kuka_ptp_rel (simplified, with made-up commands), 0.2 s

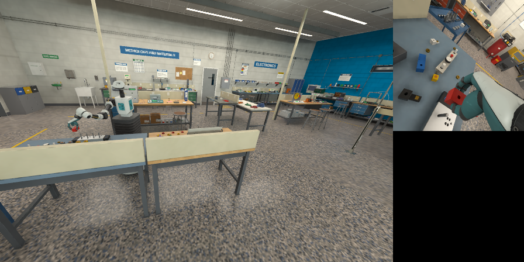R joints 66 -9 51 -41 -102 64, 657 -238 172, 0 0 -100, 35 -94 0, 26, tips 15 26 124, 24 67 125, 6 67 125, -10 42 56, -22 42 51. Torso joints 319. Base. Camera 1993 1113 819, -92 1 -40, -2 100 6

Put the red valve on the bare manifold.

PTP_REL {A1 0.02, A2 0.07, A3 -0.08, A4 0.08, A5 0.05, A6 0.01}
GRIP(11.5)
SET_base({forward -13.5, left 19.3, turn_left -1.16})
